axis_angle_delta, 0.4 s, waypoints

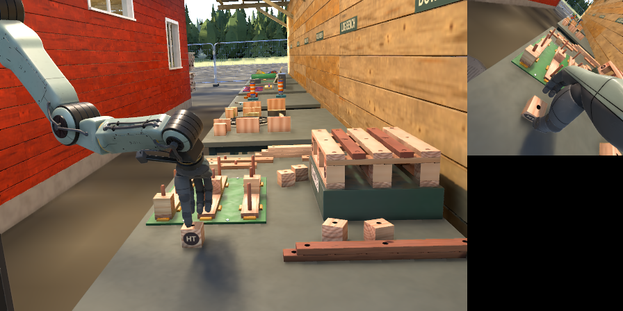R 571 -258 83, 0 0 -100, 18 98 0, 67, tips 19 13 148, 27 99 150, 5 99 150, -16 99 146. Base. Camera 595 -1287 459, 8 97 -22, 99 -10 -5

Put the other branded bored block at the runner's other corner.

position: 0.2 -0.1 -2.3; rotation: 0.68 0.00 -0.73 0.1; gripper: 6.7; thumb: 0.0 0.0 0.0; index: 0.0 0.1 0.0; middle: 0.0 0.0 0.0; ring: 0.0 0.0 0.0
base: 0.0 0.0 0.0
